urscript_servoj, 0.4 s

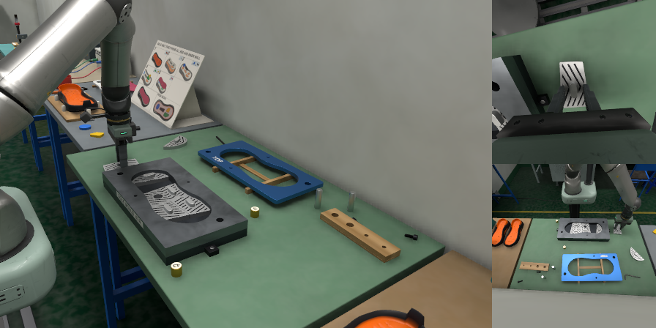R joints -17 51 37 99 -42 44 -97, 425 374 26, 0 0 -100, 14 99 0, 34. Torso joints 520. Base. Camera 50 -723 538, 55 72 -42, 80 -59 4
servoj([-0.3028, 0.8891, 0.6494, 1.7323, -0.7269, 0.7763, -1.6873])
rq_move(175)
set_torso([0.520])
set_base([0.000, 0.000, 0.0000])

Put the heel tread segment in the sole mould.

servoj([-0.3026, 0.8913, 0.6479, 1.7315, -0.7284, 0.7746, -1.6879])
rq_move(254)
